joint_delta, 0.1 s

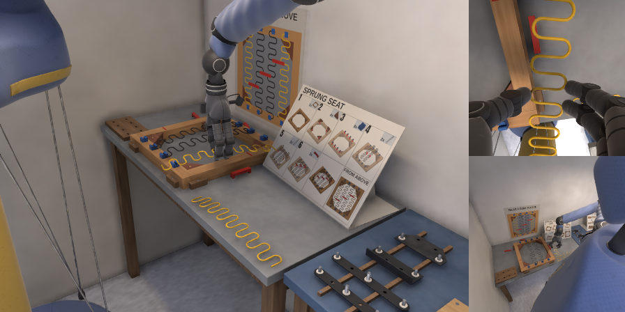R joints 81 76 -113 131 -67 -23 -94, 428 -436 125, 0 0 -100, -57 -82 0, 44, tips 0 -33 176, 15 34 178, -15 33 178. Torso joints 888. Base. Camera -542 -1128 696, 75 49 -45, 55 -84 0

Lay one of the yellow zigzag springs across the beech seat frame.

R523435497475490522481485t500510498i500492498m500492498 T497 B500500500
